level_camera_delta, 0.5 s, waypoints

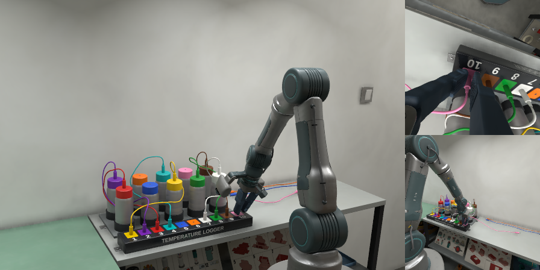R 157 632 1492, -23 94 25, -85 -7 -52, 11. Base. Camera 691, 1 22 98, 100 -3 0

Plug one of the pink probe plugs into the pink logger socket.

R500498499500500500511 B500500500
